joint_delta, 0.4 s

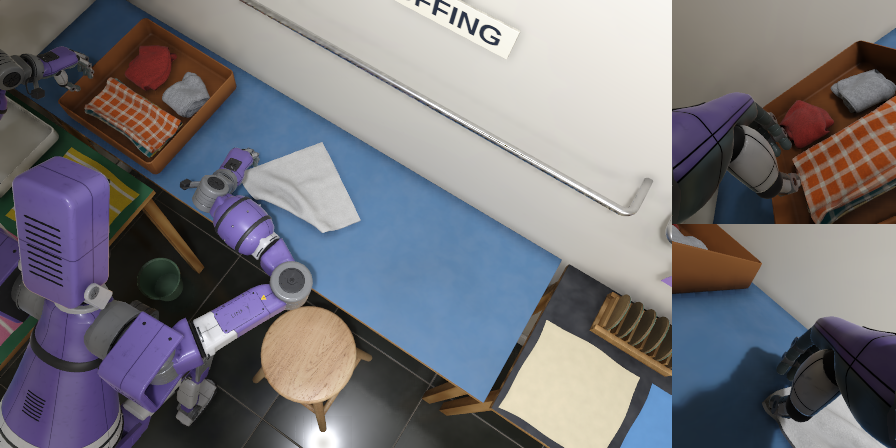R joints 119 34 -82 112 34 -77 73, 617 -38 801, 26 3 -97, 96 13 26, 27, tips 14 27 124, 21 69 125, 4 70 125, -12 70 122. L joints 125 78 -63 95 83 -69 12, 584 416 928, 14 -2 -99, -99 9 -14, 30, tips 15 -24 124, 21 -70 125, 4 -69 125, -13 -70 122. Torso joints 217. Base. Camera 156 -570 2126, 31 16 -93, 49 -87 1

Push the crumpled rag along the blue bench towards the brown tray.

R493497498510492501505511t504489502i500500500m500500500r500500500 L500499500499500500499501t500500500i500500499m500500500r500500500 B500500500
